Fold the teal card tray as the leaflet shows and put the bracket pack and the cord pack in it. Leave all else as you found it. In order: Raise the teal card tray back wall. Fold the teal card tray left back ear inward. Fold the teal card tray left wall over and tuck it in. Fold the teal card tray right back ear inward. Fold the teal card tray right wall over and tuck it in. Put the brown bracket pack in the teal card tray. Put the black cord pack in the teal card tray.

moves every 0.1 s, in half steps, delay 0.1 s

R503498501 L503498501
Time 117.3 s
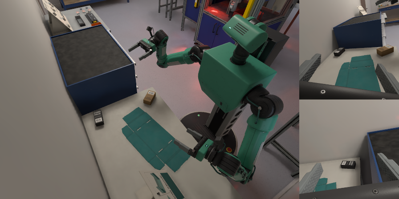C550 R469647471421519441441505580110e523717548 L530669346424509565562540567110e621742326

L503500501
Re510502496 Le507496507
Re515502493 L502498499e509490511
Le509490511
hold
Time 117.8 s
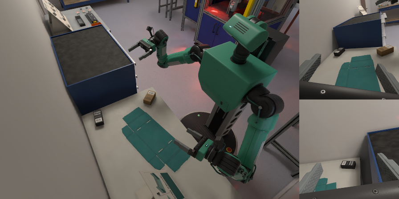C550 R469646471421519441441505580110e524717547 L530669346424509565562540567110e622741327

hold
R502498499
hold
hold
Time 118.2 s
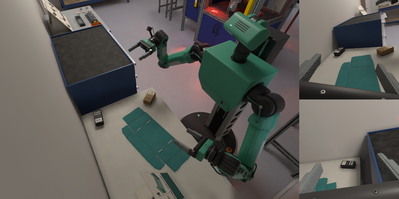C550 R469647471421519441441505580110e525717546 L530669346424509565562539567110e622741328

hold
L502498499498500501500
L499500498497498502500
L493504497490496504500
L488508496484492505500e508494490
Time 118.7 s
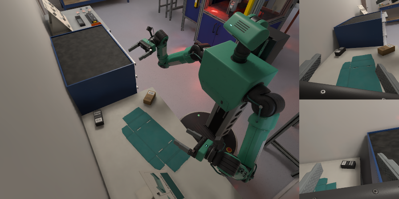C550 R469647471421519441441505580110e525717547 L529670346424510564561541567110e622740328

L482512490478490509500e514492484
L480514487471488511500e514490481
L476518484464486514500e515488479
L474518481457486515500e517486475
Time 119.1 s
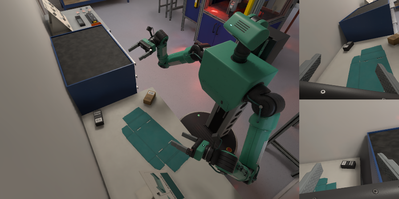C550 R469646471421519441441505580110e525717546 L525673344418515555553558562110e625739325

L472522478450486518500e519484474
L472522475441484519500e522482472
L473522472435484520500e525478468
L475520471428486522500e528476466
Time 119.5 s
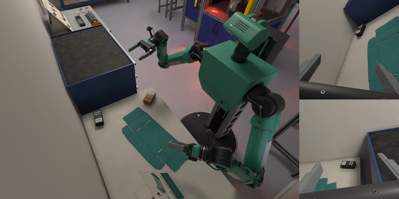C550 R469647471421519441441505580110e525717546 L518678339410522538537585538110e629736319

L476520470420488523500e530474465
L482518471411490523500e531470464
L487512475403494523500e533466462
L490506480398496522500e531464464
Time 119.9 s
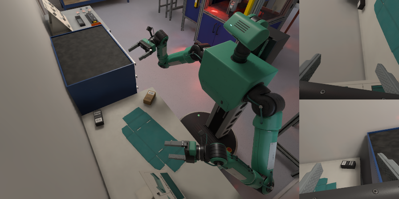C550 R469647471421519441441505580110e525717546 L513682333404522516519596482110e635730311

L491490486402496524500e522468467
L488458496413494531500e502478477
L478418514425494543500e475490490
L469382541435500558500e446500501
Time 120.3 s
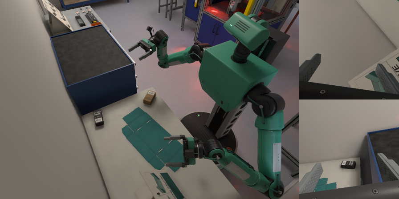C550 R469646471421519441441505580110e525717547 L510677331400506500504565424110e640723305

L469364571439508567500e424506508
L479362601436514571500e413504512
L495370626433516573500e410500515
L514388650430518573500e408494516
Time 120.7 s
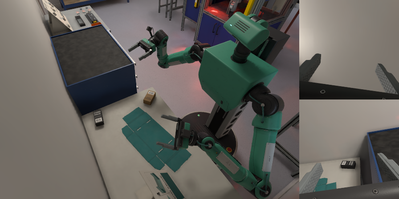C550 R469647471421519441441505580110e525717547 L504649348409460515477516404110e625723305

L528414667426518570500e408488516
L539440677422520571500
L546470681420520567500
L498506501498500501500 B500500500
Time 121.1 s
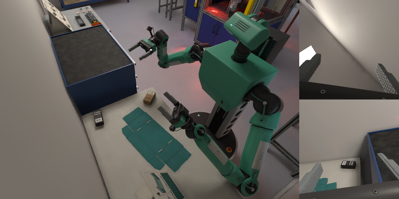C550 R469646471422519441441505580110e525717546 L507635371430441540472472408110e610721308

L500502504
hold
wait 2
L503496498
R502492499 L503492498
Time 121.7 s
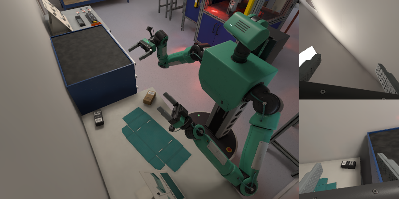C550 R469647471422519441441505580110e525717546 L507636372430441540472470409110e610722308

R502484499e500484500 L503484498e501482497
R502476499e502476499 L502474499e502472499
R504468500e503470498 L502470499e501468502
R504462500e499464498 L503464501e501466502
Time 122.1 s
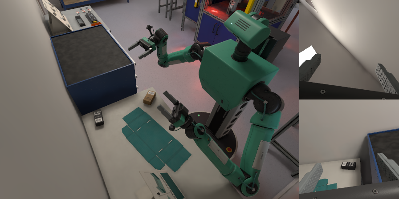C550 R468644470422519441441505580110e525714546 L507633371430441540472470409110e610718307

R503452501e496454500 L504454500e499458498
R503446501e492448503 L504446500e495452496
R504446500e492448503 L503448501e495450496
R503450498e496452500 L503452501e496454498
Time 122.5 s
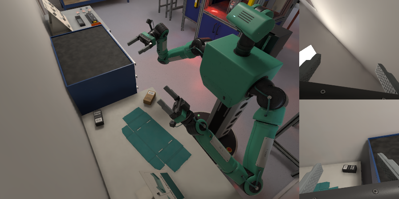C550 R469634471422519441441505580110e524704547 L507623371430441540472470409110e609709307

R502456499e500458500 L503456498e500458500
R503458501e500460500 L503456498e500460500
R503460501e502462499 L502460499e499462503
R503458501e500460500 L503458501e499460503
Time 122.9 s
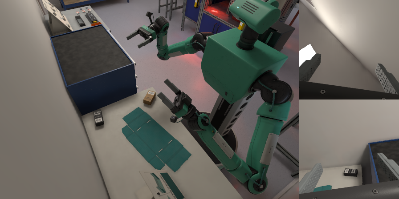C550 R469624470422519441441505580110e523695547 L507614371430441540472470409110e609699306

R503458501e502460499 L503460501e501462502
R504456500e497458499 L504456500e500458500
R503456498e497458499 L503458498e500460500
R503458498e500460500 L502458499e499462503
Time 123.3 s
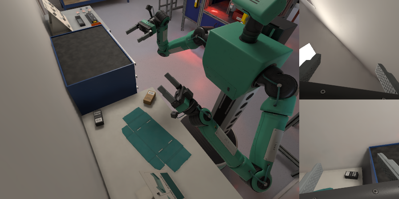C550 R469616471422519441441505580110e524686547 L507605372430441540472470409110e609690306

R503456501e500458500 L503458501e498460501
R503456501e500458500 L504456500e500458500
R503458501e502460499 L504458500e501460502
R504456500e500458500 L503456501e498460501
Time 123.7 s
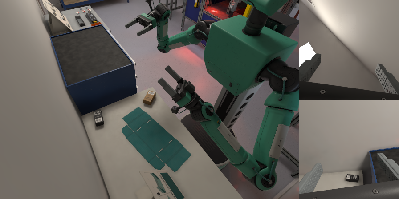C550 R469607471422519441441505580110e523677547 L507596372430441540472470409110e609681306

R504456500e499458498 L503458501e498460501
R502456499e497458499 L503456498e500458500
R502458499e500460500 L503458498e501460502
R504458500e500458500 L504458500e499460503
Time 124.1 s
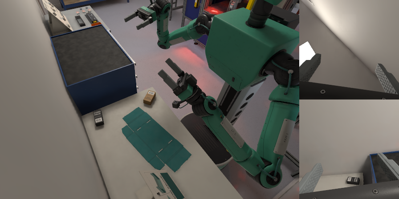C550 R469598470422519441441505580110e523668547 L507587371430441540472471409110e609673306

R504460500e502462499 L503460501e499462503
R504456500e499458498 L503456501e498460501
R503456501e499458498 L502456499e498458501
R503456501e500458500 L504456500e500458500
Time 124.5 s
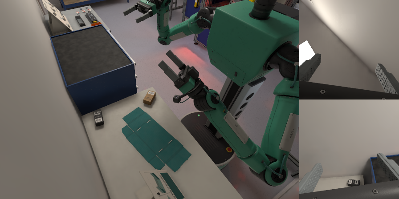C550 R469589470422519441441505580110e524659547 L507578372430441540472470409110e609664307

R504456500e500458500 L504458500e501460502
R504456500e499458498 L504456500e499460503
R504458500e499460498 L503458498e499460503
R502458499e498458501 L503458498e500460500
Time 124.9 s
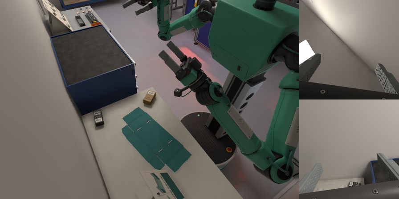C550 R469580471422519441441505580110e524650547 L507569372430441540472471409110e609655307

R502458499e500460500 L503460501e501462502
R503464501e507468496 L503466501e504466507
R504474500e510478494 L504474500e505476508
R504482500e505486497 L504484500e503486505
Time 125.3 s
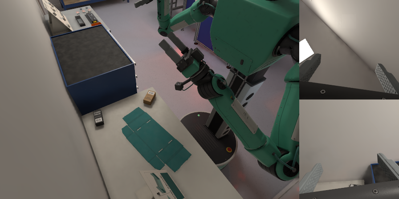C550 R468572471422519441441505580110e524642547 L507561372430441540472470409110e609646307

L504492500e498494501
Le497498499
hold
hold
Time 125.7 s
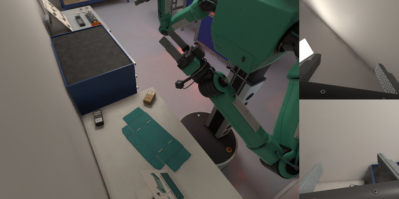C550 R468570470422519441441505580110e525640546 L507559371430441540472471409110e610645308

L504496500
hold
B501499506
B501498518
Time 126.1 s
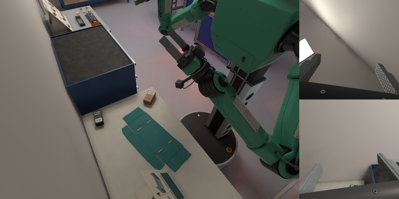C550 R468570470422519441440505580110e525640546 L507559371430441540472470409110e610644307

B502497533
B503496547
B504495558
B504495566
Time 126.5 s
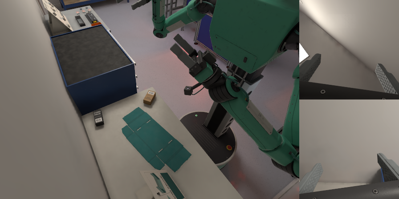C550 R464570454429519432432505573110e515640538 L514559360426441532483470406110e621644308

B504495571
B504494572
B504494569
B504495563
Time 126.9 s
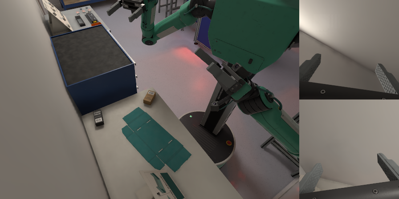C550 R463570422444519419418505557110e494640515 L531559340421441516503471404110e646644311

B504496554
B503496542
B502497528
B500499513
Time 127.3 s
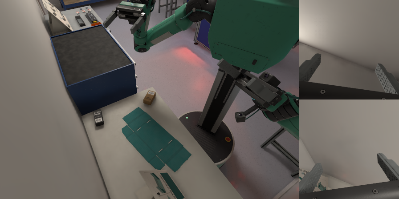C550 R465570399457519412411505545110e482640494 L544559328419441504517471406110e664644318

hold
hold
hold
hold
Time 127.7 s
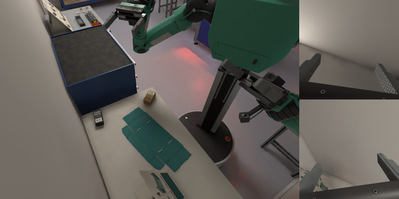C550 R466570398458519411410505543110e480640491 L546559328419441503518470406110e667644319

R504522495506494501500 L496524509486504500500
R506546491513488501496 L491550523469506500496
R506556491515486502500 L488560526463508502500
R506554491515486502500 L487560525463508502495
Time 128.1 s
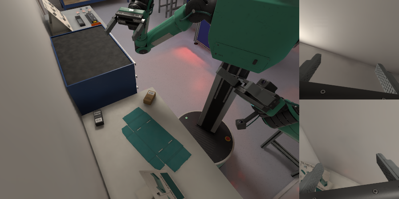C550 R466576396463524410408502539106e483642492 L544566330419442514515457411106e667647322

R505556490515486502500 L486562523462508500500
R507556489514486500497 L487560525464508499500
R506554491513486501500 L489558524465508501500
R506554491515484502500 L489560524463508502497
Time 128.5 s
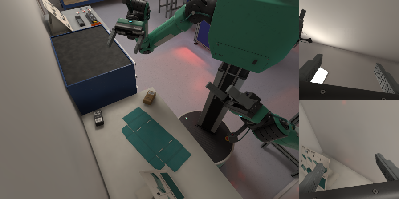C550 R467589394472533410404497529103e488646496 L540579335421448533511435425104e665652327

R505556490515486502500 L487560525462508500500
R505556490515486502496 L487560525464508499500
R508556490515486502500 L486560523464508499500
R508554490515486502500 L487558525462508500496e483498496
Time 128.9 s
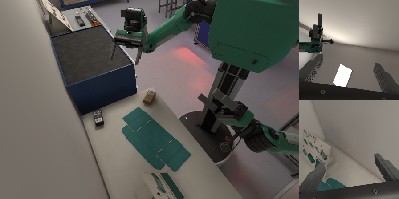C550 R467601391481543412402493517099e491647500 L537593340424459551508417445101e663653328

R505554490514486500500 L487558525462508500500e482496495
R505554490514486500496 L487560525464508499500e486492490
R506554491515486502500 L487560525465508501500e487488487
R506554491514486503500 L489560524465508501496e484488486
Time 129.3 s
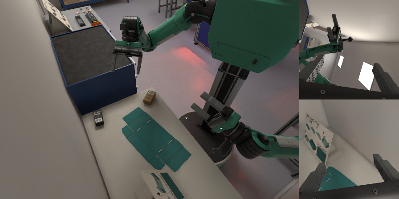C550 R468614389490552415401491506095e492646503 L534606346427475564505405469097e660652326

R505554490514486503500 L488558522462508500500e484488486
R507554489515486502497 L486558523462508500500
R505554490515486502500 L487558525462508500500
R505554490515486502500 L489560524464506499496
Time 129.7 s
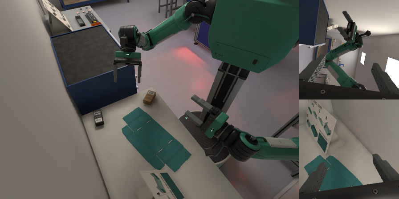C550 R468626386498561421401489494092e491644504 L530619350432493573505400496093e657650324

R508554490514486500500 L489560524464506499500
R508554490514486500496 L489560524464508499500
R506554491514486503500 L487560525462508500500
R505554490514486503500e489498483 L486558523463508502496
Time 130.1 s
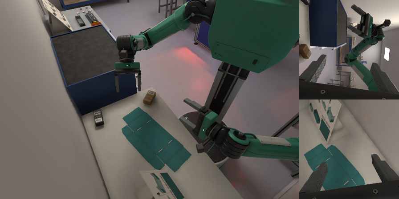C550 R469639384505570428402490483088e488642503 L527633355436513575506403522089e654647321

R505554490515486502500e489500479 L487558525463508502500
R505554490515486502497e488500477 L489558524464508499500
R506554491515486502500 L489560524464506499500
R506554491515486502500 L488560522462506500496
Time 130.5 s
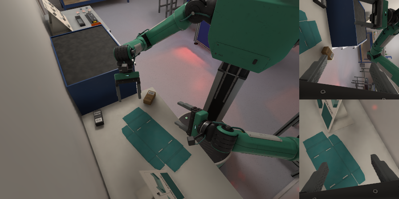C550 R470651381511577438405491471085e486642500 L523646361440533573509412547085e649645319

R505554490514486503500 L489558524462508500500
R505554490514486503496 L487558525462508500500
R505554490514486500500 L486560523465508501500
R505552490514486500500 L488560522465508501497
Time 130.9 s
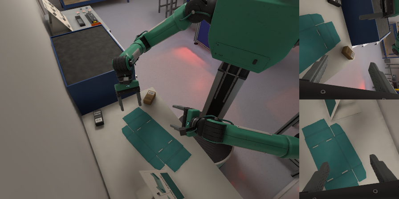C550 R470664379516584448409493460081e484642495 L520659366443552564513429569081e644643318

R507554489515486502500 L489558524462506500500
R507554489514486503496e499516461 L487558525462506500500
R505554490514486503500e500516460 L487558525463508502500
R505554490515486502500e499512458 L486558523463508502496
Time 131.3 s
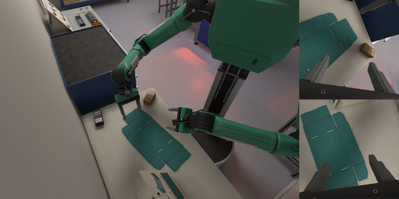C550 R471676376521589459413497450077e483644488 L516673371446567551517450585078e637642319

R505554490515486502500e499510458 L486558523464506499500
R505554490514486503497e499512458 L489560524464506499500
R505554490514486503500 L489558524462508500500
R505554490515486502500 L487558525462508500496
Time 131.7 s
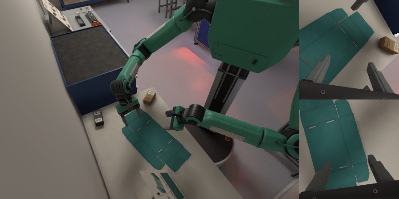C550 R472689374523593472419502441074e483646480 L513686375448579534522474594074e629642322

R507554489515486502500 L487558525463508502500
R505550490514488503500 L491556523467506500500
R503528493508492502500 L494532513479504501500
R503508498503498501497 L499508506
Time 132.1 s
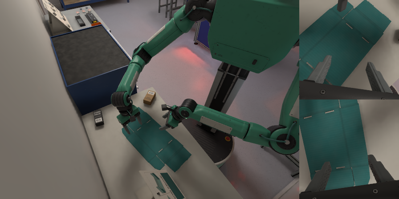C550 R472700371524596484425508434074e483648471 L510698380449585516528499596070e621645328

R503498501498500501497
hold
R503496501500500500500
hold
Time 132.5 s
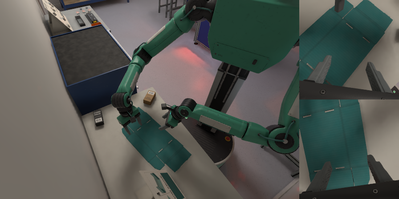C550 R472700371524596484426508434071e483648470 L510699380449585515528500596070e620645329

hold
hold
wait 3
R506496501 L504498500
L506498501
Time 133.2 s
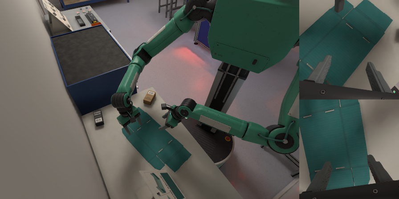C550 R472700371524596485426508434071e483648470 L510699380449585515528500596070e620645329

hold
hold
hold
R496526498507494507500 L492528503
R493556493515488516500 L483560506
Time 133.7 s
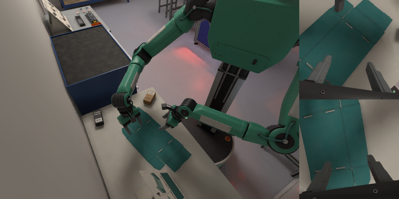C550 R473700371524596485426508434071e483648470 L510699380449585515528500596070e621645329

R492570491517486520500e511512450 L478576509
R490568492517486520500e514512451 L478574509500498500500
R493566493516486518500e513510449 L479572511
R493562493516488518500e513508449 L482566509
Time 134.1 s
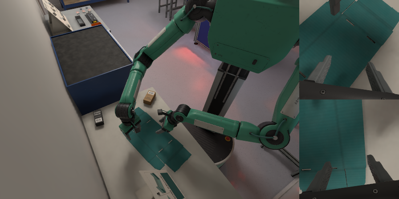C550 R470714370513599498431508428071e485650461 L505713382449585515528500596070e617650336

R495550496511492514500e513508461 L489550505
R498534497505496508500 L497534502
R502524499 L503526501
R503516501 L504520502
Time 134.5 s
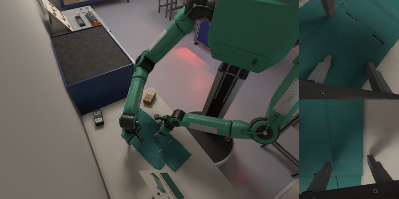C550 R469726369504600508436508424071e487652454 L502725383449585515527500596070e613652342

L504522502499500498500
hold
R500502500
hold
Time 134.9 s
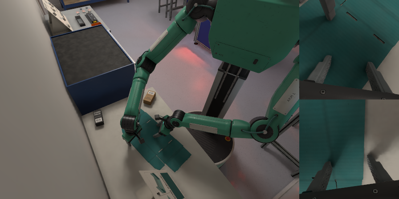C550 R469728368503600507436507424070e488652453 L502725383448584514527500596070e613652343

R501502502
R508500509 L504526502
R514500515 L504530502
R515498516
R514498515500500496500
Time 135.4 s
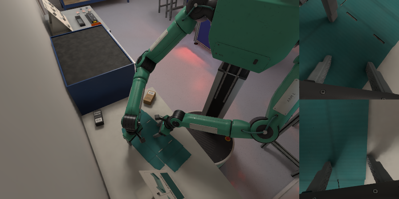C550 R470728370502600507435507424073e488652455 L502725383448584514527500596070e613653343

R513500513492500484500
R514498510484504475500
R517496508489514476508
R519494504498524482500
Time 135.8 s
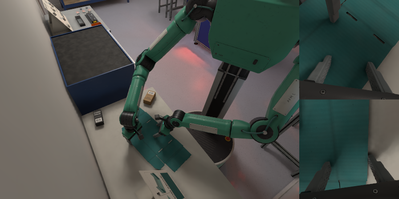C550 R471727370510599498434506425074e487653460 L502725383448584515528500596070e614653343

R519492500504530488500
R519490500507528489500
R515486502509518487500e508506486
R513482506509506487500
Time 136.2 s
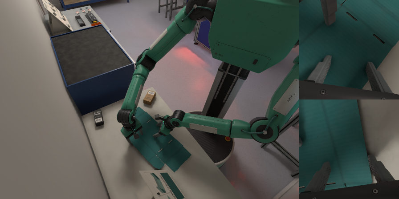C550 R472725369517598495421511440075e488653460 L502725383448584515528500596070e613653343

R515478509508500490500
R517474513506500491500
R522474517502500492500
R526478522497498492500
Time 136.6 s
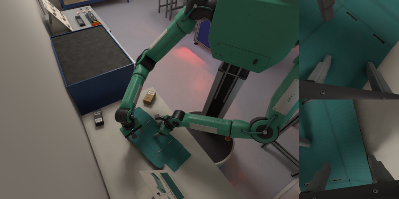C550 R473720370522598498420517443075e488653460 L502725383448584515528500596070e613653343

R529484524488496489500
R529490524478494483490
R515500516471492485500
R499508503472492489460
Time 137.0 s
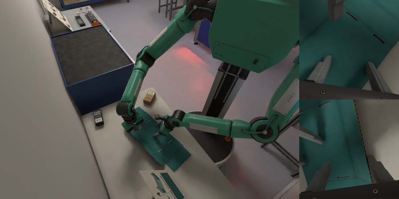C550 R477715373527595487422514439073e488653469 L502725383448584515528500596070e613653343

R495516496475494494462
R500522500480498498467e521516522
R502524503487500501500
R505526504492500503487
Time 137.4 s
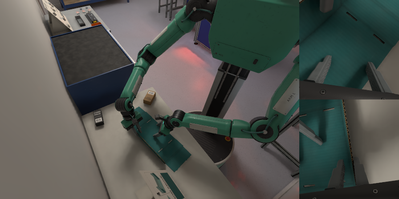C550 R476717373531590471425504434012e490654476 L502725383448584515528500596070e613653343

R503518501
R503514501499500503500
hold
hold
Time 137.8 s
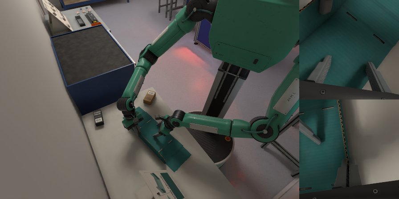C550 R477719374529590467425500434002e492655477 L502725383448584515528500596070e613653343

R501518502 L514488491
R501522502 L524450478500500496492
L521432447500506496500
L517448416497510492492
